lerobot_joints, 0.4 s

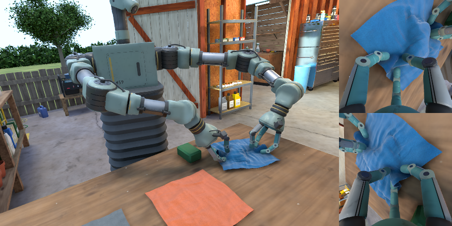R joints 78 -14 -105 68 -105 44 -17, 438 306 18, 2 59 -80, -1 -80 -59, 29, tips 0 -22 147, 23 8 146, -20 7 146. L joints 77 71 -100 73 -79 83 -125, 442 457 19, 0 -50 -86, -2 -86 50, 36, tips 0 25 146, 24 -10 146, -24 -10 146. Torso joints 441. Camera 1052 -10 428, -93 19 -33, 22 97 -8
{"right_j1.pos": 78.3, "right_j2.pos": -14.2, "right_j3.pos": -105.5, "right_j4.pos": 68.3, "right_j5.pos": -104.5, "right_j6.pos": 43.9, "right_j7.pos": -17.2, "right_grip.pos": 20, "right_thumb_x.pos": 0.0, "right_thumb_y.pos": -21.5, "right_thumb_z.pos": 146.9, "right_index_x.pos": 23.2, "right_index_y.pos": 7.8, "right_index_z.pos": 145.9, "right_middle_x.pos": -20.0, "right_middle_y.pos": 7.1, "right_middle_z.pos": 146.1, "left_j1.pos": 77.5, "left_j2.pos": 71.2, "left_j3.pos": -100.2, "left_j4.pos": 73.4, "left_j5.pos": -79.0, "left_j6.pos": 82.8, "left_j7.pos": -124.8, "left_grip.pos": 25, "left_thumb_x.pos": 0.0, "left_thumb_y.pos": 25.3, "left_thumb_z.pos": 146.3, "left_index_x.pos": 24.1, "left_index_y.pos": -9.8, "left_index_z.pos": 145.8, "left_middle_x.pos": -24.4, "left_middle_y.pos": -9.6, "left_middle_z.pos": 145.7, "t1.pos": 441.2}

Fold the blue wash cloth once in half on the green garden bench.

{"right_j1.pos": 77.7, "right_j2.pos": -14.0, "right_j3.pos": -105.8, "right_j4.pos": 68.3, "right_j5.pos": -104.6, "right_j6.pos": 43.7, "right_j7.pos": -17.5, "right_grip.pos": 9, "right_thumb_x.pos": 0.0, "right_thumb_y.pos": -11.9, "right_thumb_z.pos": 147.0, "right_index_x.pos": 14.4, "right_index_y.pos": 8.2, "right_index_z.pos": 147.0, "right_middle_x.pos": -11.8, "right_middle_y.pos": 6.6, "right_middle_z.pos": 147.1, "left_j1.pos": 76.8, "left_j2.pos": 70.8, "left_j3.pos": -100.3, "left_j4.pos": 72.1, "left_j5.pos": -78.6, "left_j6.pos": 82.9, "left_j7.pos": -125.9, "left_grip.pos": 17, "left_thumb_x.pos": 0.0, "left_thumb_y.pos": 18.9, "left_thumb_z.pos": 146.3, "left_index_x.pos": 16.7, "left_index_y.pos": -9.5, "left_index_z.pos": 146.9, "left_middle_x.pos": -17.3, "left_middle_y.pos": -10.5, "left_middle_z.pos": 146.7, "t1.pos": 440.9}
